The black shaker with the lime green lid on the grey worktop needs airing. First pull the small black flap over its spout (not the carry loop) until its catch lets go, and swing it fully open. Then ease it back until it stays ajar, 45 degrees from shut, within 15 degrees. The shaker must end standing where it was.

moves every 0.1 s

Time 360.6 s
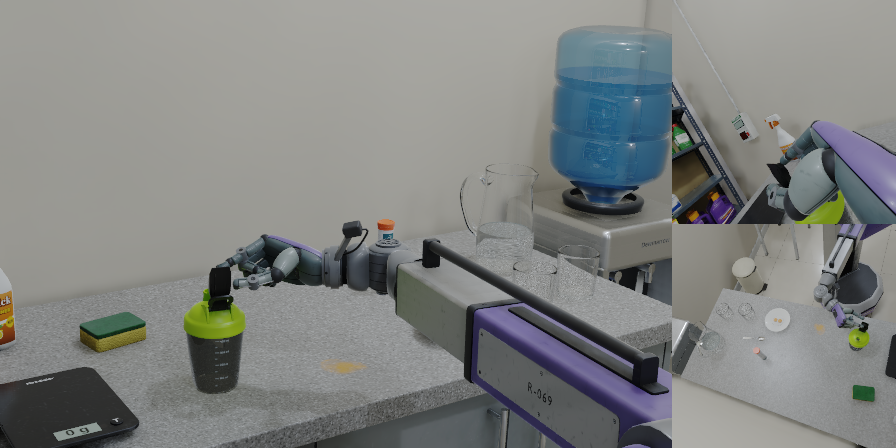C517 R468626591419524447442477578009t515525622i515570623m506529574r492526570l482529563e535622574

R507501472492512494500
R506504475493512495500
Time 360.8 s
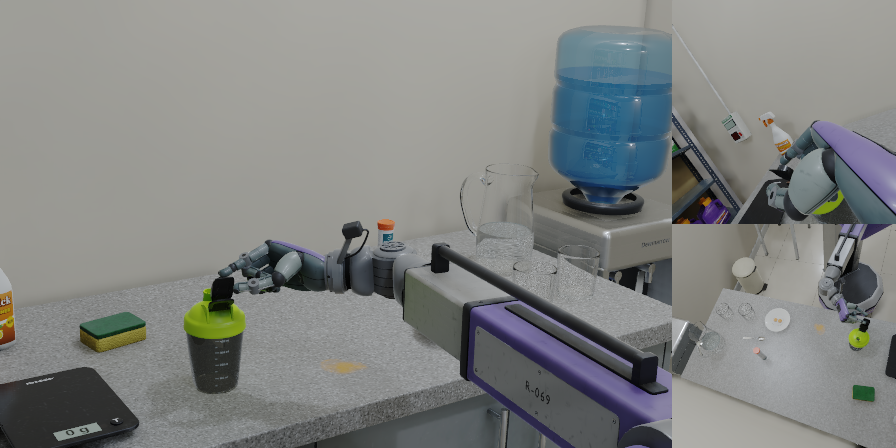C517 R469626585416525452448484584009t515525622i515570623m506529574r492526570l482529563e536620564

R505507478493512496500
R504508482493512496500
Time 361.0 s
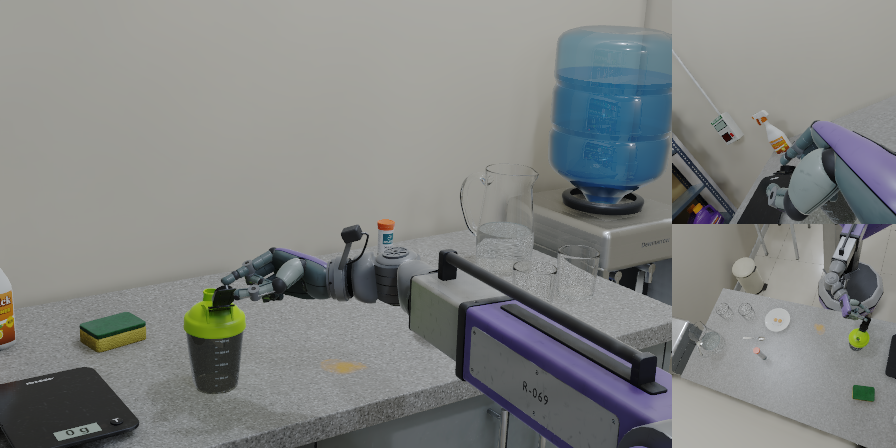C517 R470627581413525458455490588010t515525622i515570623m506529574r492526570l482529563e538620556

R503508485493511496500
R502507489495509497500
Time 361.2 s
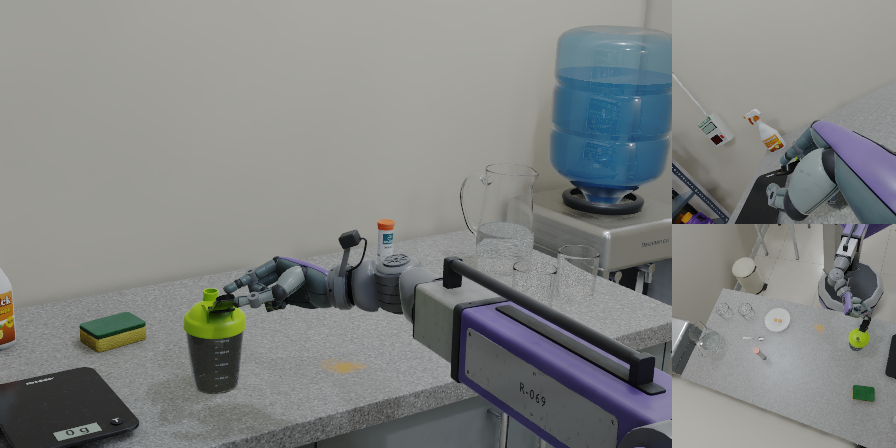C517 R470628579411525463460494591010t515525622i515570623m506529574r492526570l482529563e538620549

R501506492497507498500
R501504495498505499500
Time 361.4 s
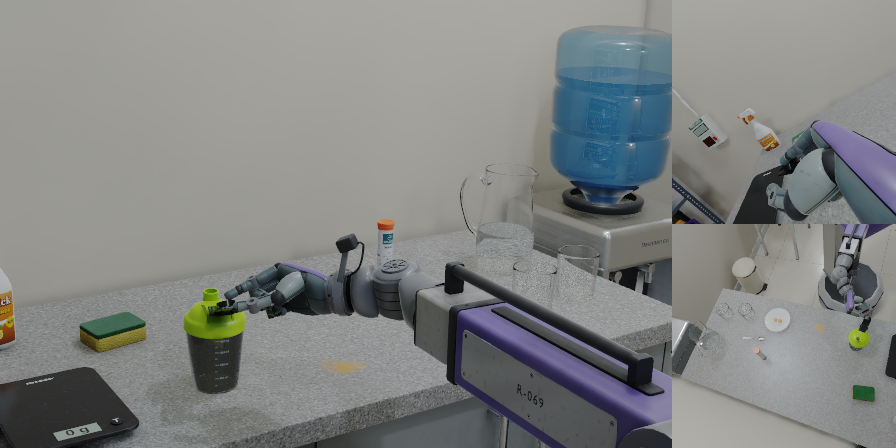C517 R471630577409526468466498594010t515525622i515570623m506529574r492526570l482529563e538620545

hold
hold
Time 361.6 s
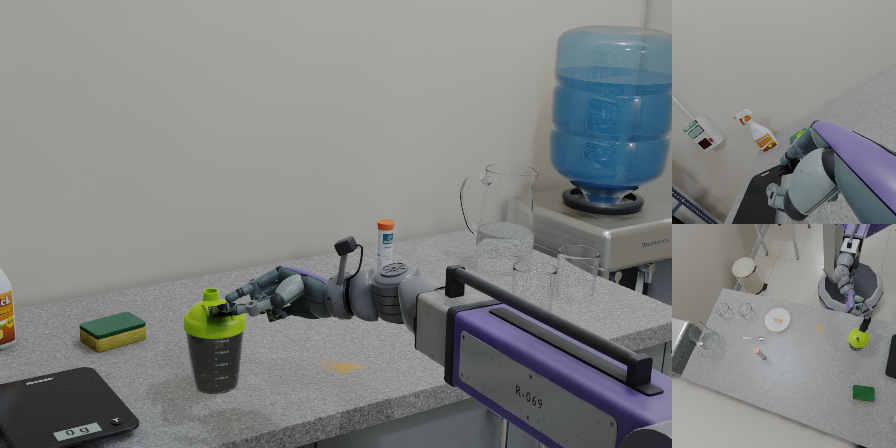C517 R471631577408526470468499595010t515525622i515570623m506529574r492526570l482529563e538621544

hold
hold
R507497505
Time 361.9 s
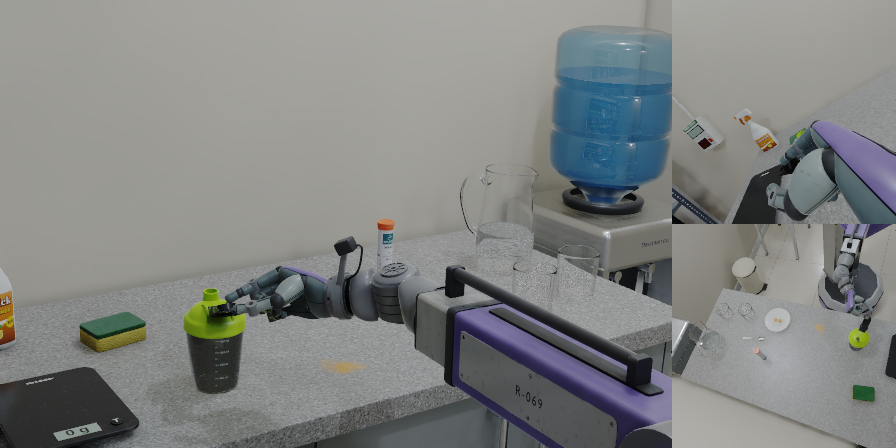C517 R471631577408526470468499595009t515525622i515570623m506529574r492526570l482529563e538621544

R515495509
R520500507
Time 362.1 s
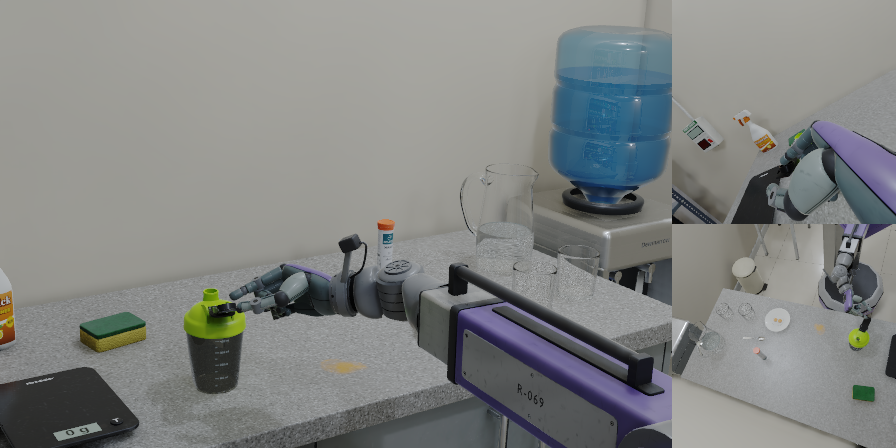C517 R473630579408526470468499595009t515525622i515570623m506529574r492526570l482529563e540620545

R519508500
R514518491
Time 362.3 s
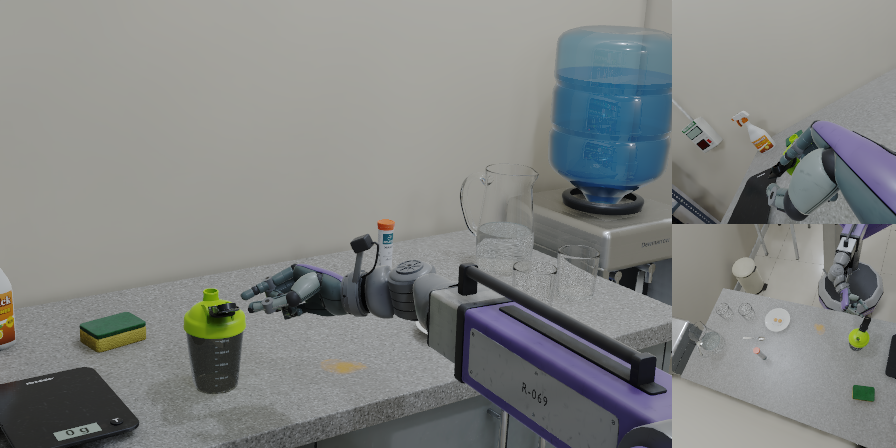C517 R477631579408526470468499595009t515525622i515570623m506529574r492526570l482529563e543621545

R508524485
R498520484
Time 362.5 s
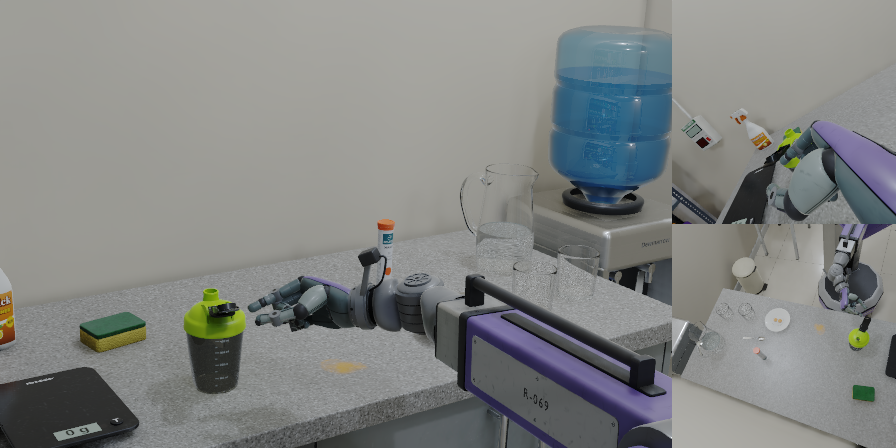C517 R479636576408526470468499595009t515525622i515570623m506529574r492526570l482529563e545625543

R489513487
R482504492
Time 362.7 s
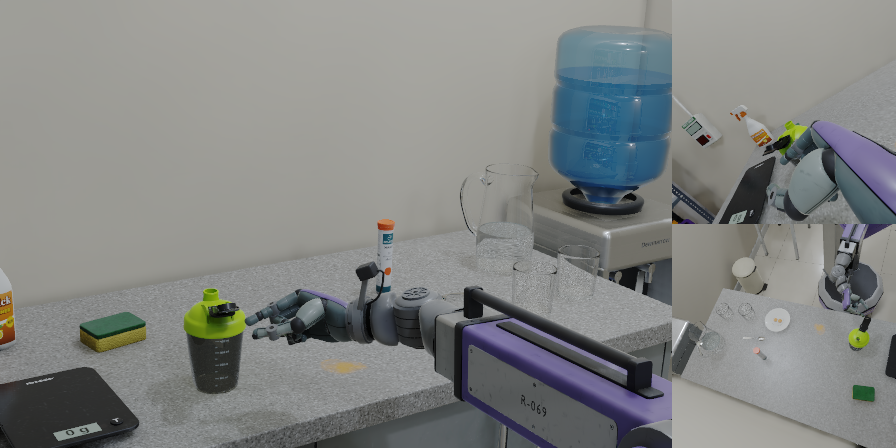C517 R477639574408526470468499595009t515525622i515570623m506529574r492526570l482529563e544627540

R481499495
R486491500
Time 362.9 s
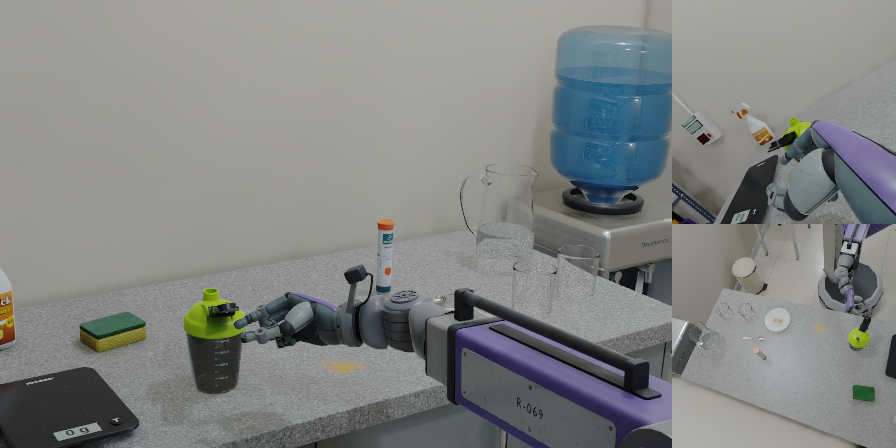C517 R474639573408526470468499595009t515525622i515570623m506529574r492526570l482529563e540627540

R493485504
R497480508
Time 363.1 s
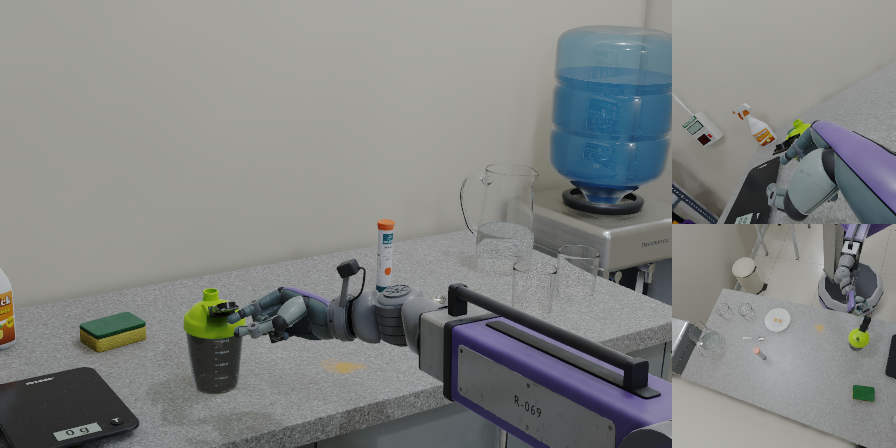C517 R472636573408526470468499595009t515525622i515570623m506529574r492526570l482529563e539625541

R497478511
R495479515
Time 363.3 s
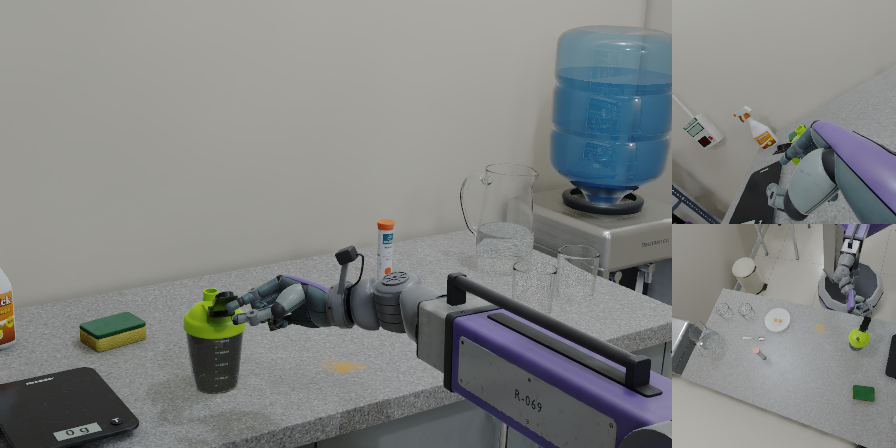C517 R471632575408526469468499595009t515525622i515570623m506529574r492526570l482529563e538622543

R493480519
R492485523
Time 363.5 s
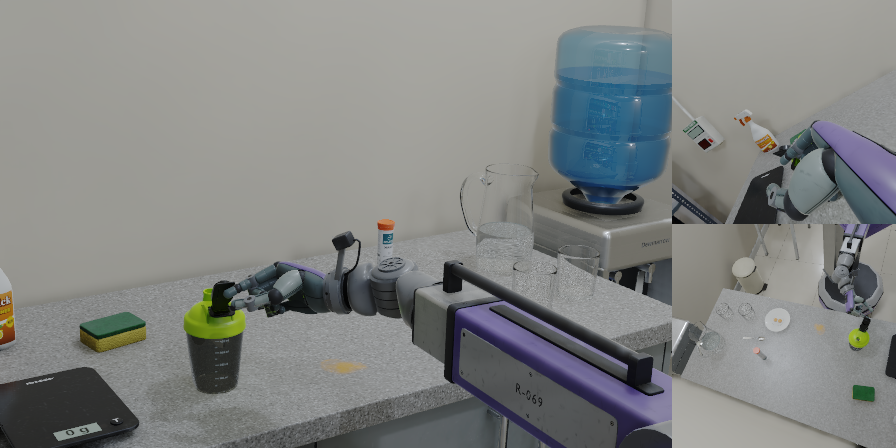C517 R470629579408526469468499595009t515525622i515570623m506529574r492526570l482529563e537619546

R491488525
R492495524
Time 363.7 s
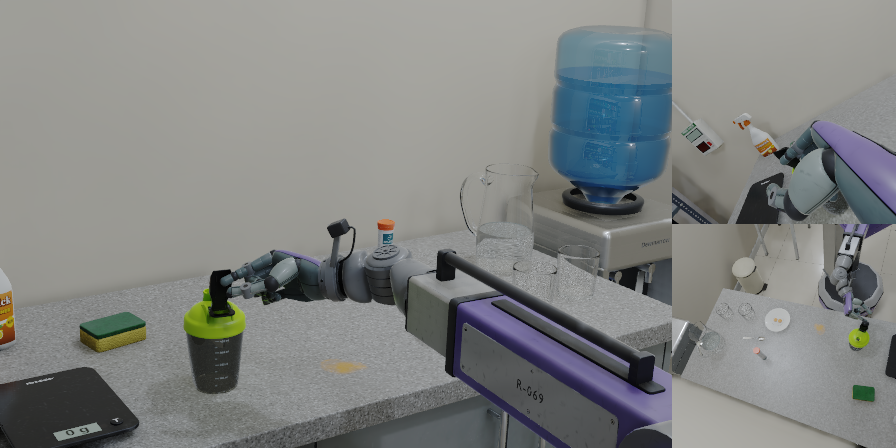C517 R468626584408526469468499595009t515525622i515570623m506529574r492526570l482529563e535617551

R492499522
R494502518
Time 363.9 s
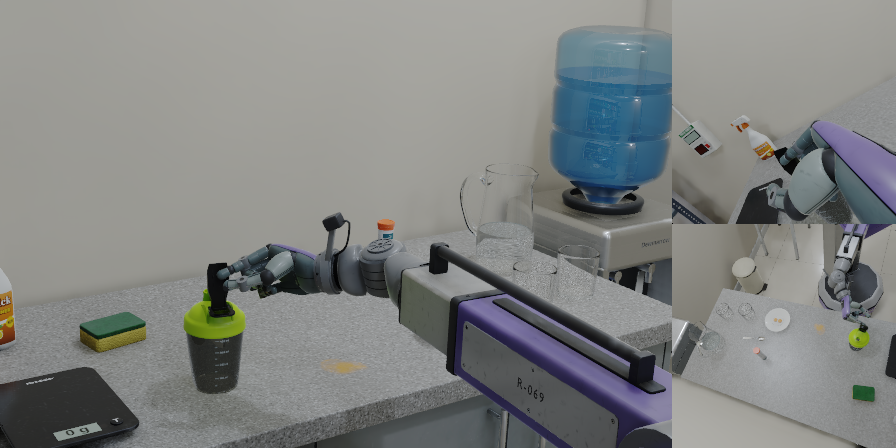C517 R466626588408526469468499595009t515525622i515570623m506529574r492526570l482529563e533617556

R496503513
R498503508
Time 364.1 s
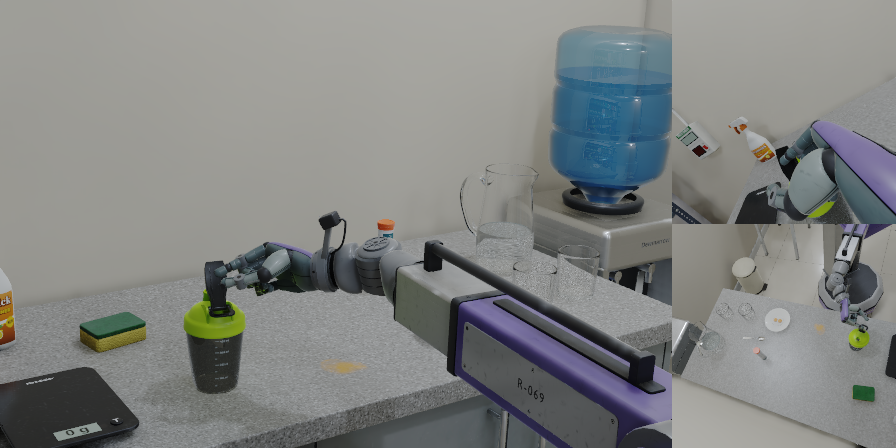C517 R465627591408526469468499595009t515525622i515570623m506529574r492526570l482529563e532617558

R498502504
R499501502
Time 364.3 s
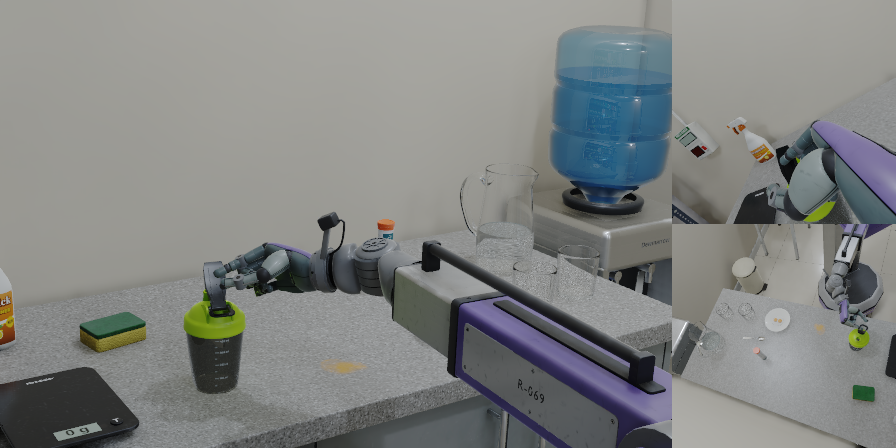C517 R465627593408526469468499595009t515525622i515570623m506529574r492526570l482529563e532618560

hold
hold
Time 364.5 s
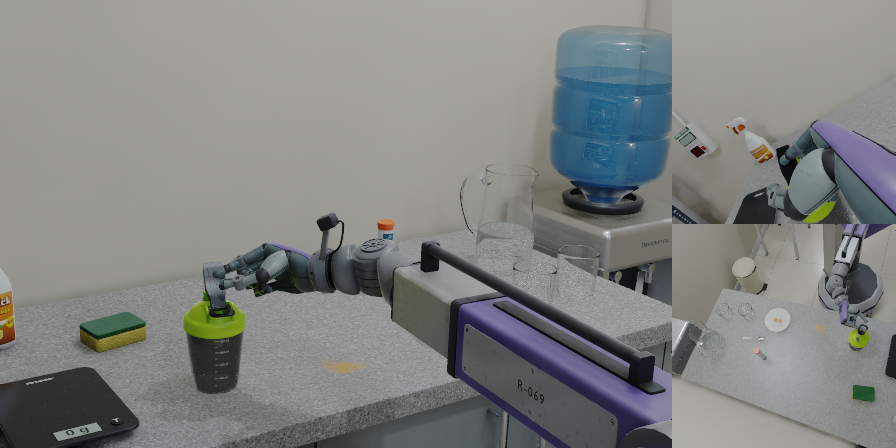C517 R464628593408526469468499595009t515525622i515570623m506529574r492526570l482529563e532618560

hold
R510498491499500500500
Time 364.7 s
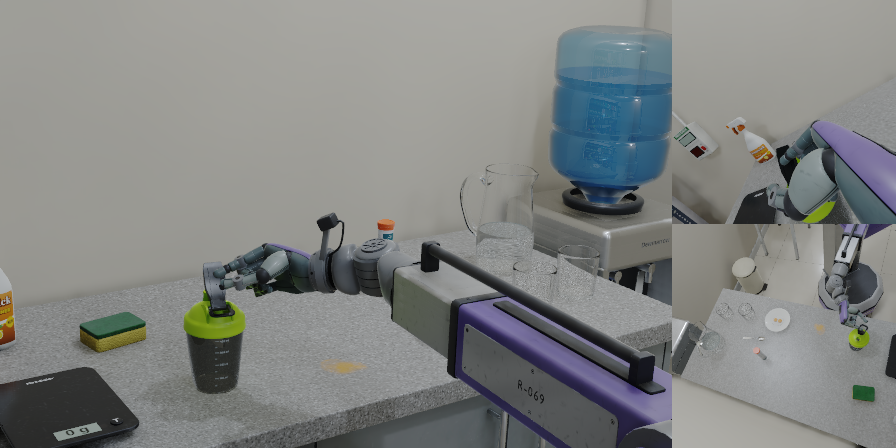C517 R465628593408526470468499595009t515525622i515570623m506529574r492526570l482529563e532618560

R519499482
R525506473
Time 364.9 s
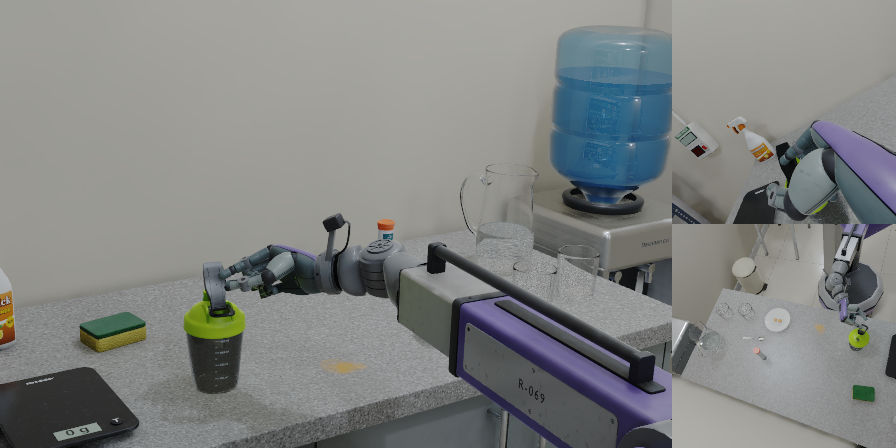C517 R467627591408526469468500595009t515525622i515570623m506529574r492526570l482529563e535618557

R523515471
R519526475
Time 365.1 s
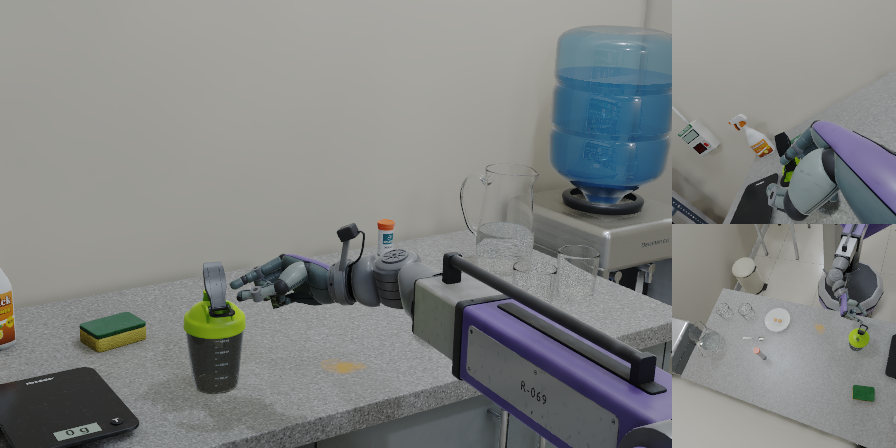C517 R473630584408525470468500595009t515525622i515570623m506529574r492526570l482529563e539620551

R513533482
R504532490
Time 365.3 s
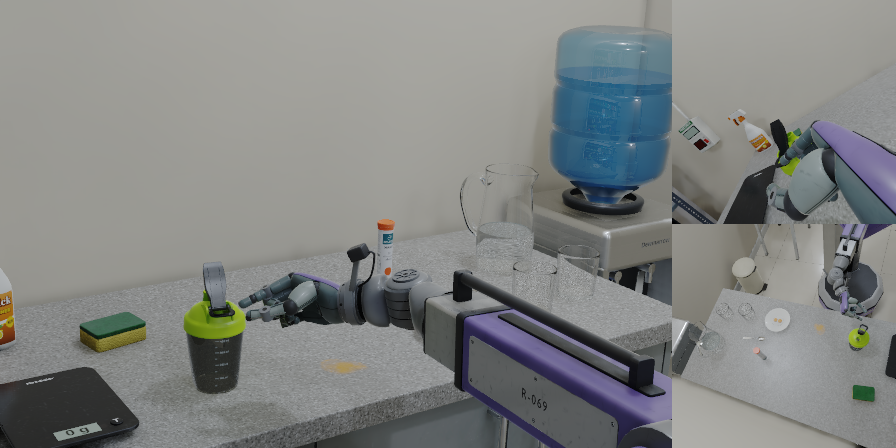C517 R476636580408525470469500595009t515525622i515570623m506529574r492526570l482529563e542625547

R495525496
R488512503
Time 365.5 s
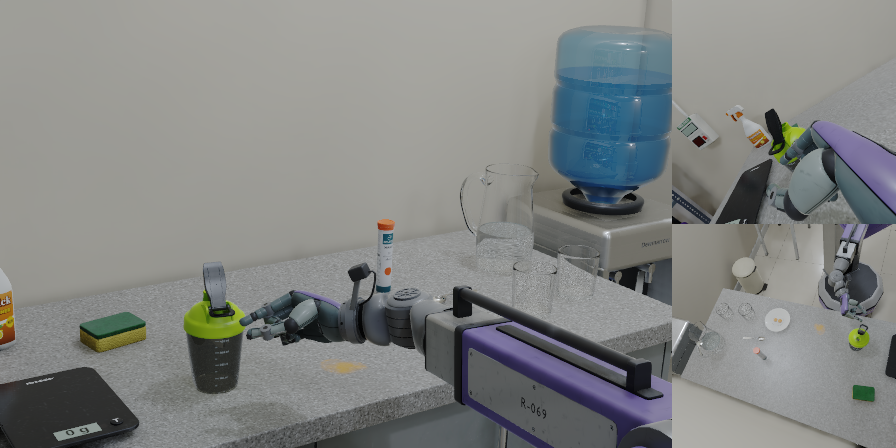C517 R475642579408525470468500595009t515525622i515570623m506529574r492526570l482529563e541630546

R486501508
R490493508
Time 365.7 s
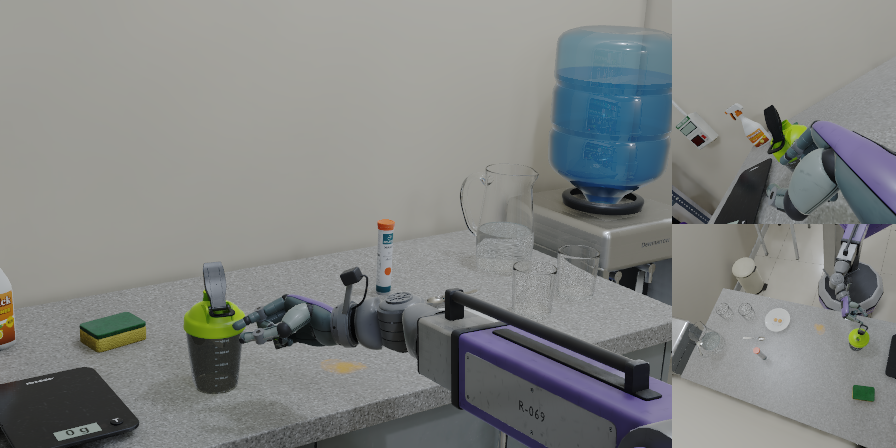C517 R473643580408525469468500595009t515525622i515570623m506529574r492526570l482529563e539630548

R496489505
R499487503
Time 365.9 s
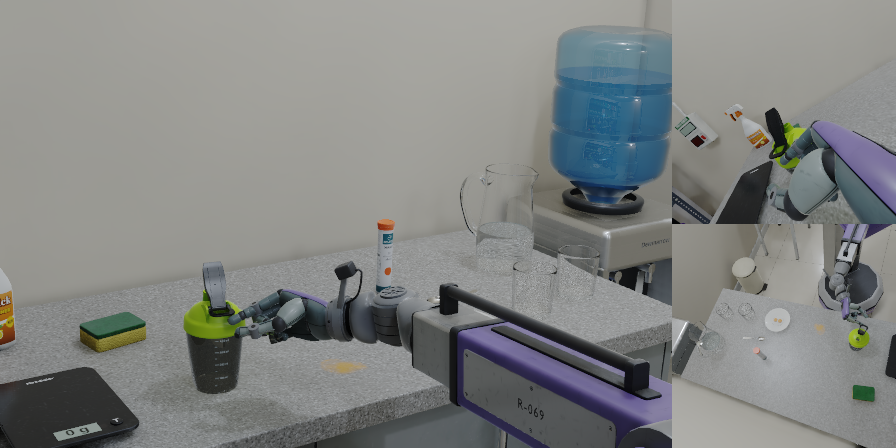C517 R471641582408526469468500595009t515525622i515570623m506529574r492526570l482529563e538629549

R499487503
R499490503
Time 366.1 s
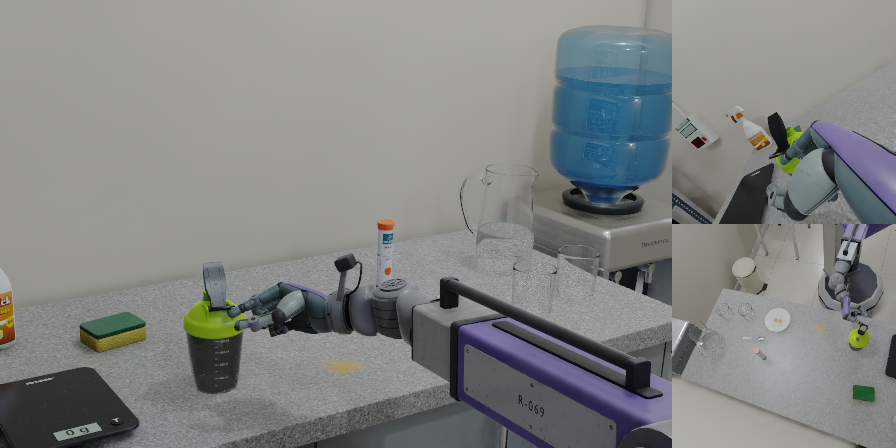C517 R471638583408526469468500595009t515525622i515570623m506529574r492526570l482529563e538627550

R499492502
R499494502
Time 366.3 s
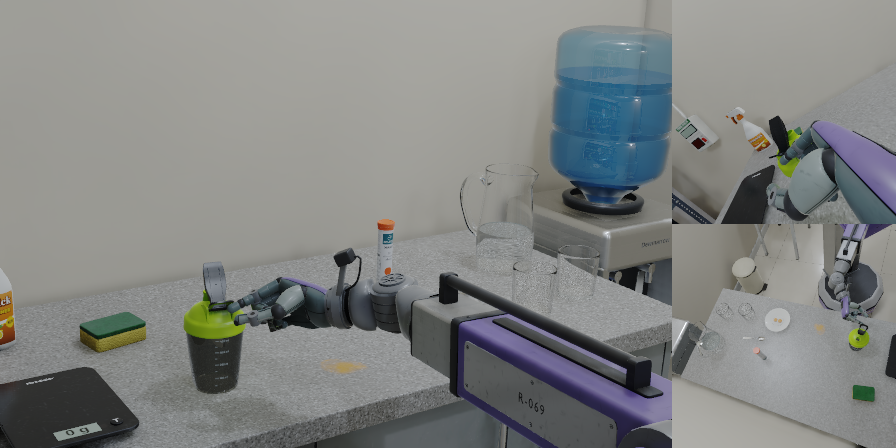C517 R471637583408526469468500595009t515525622i515570623m506529574r492526570l482529563e537626550

hold
R500498500
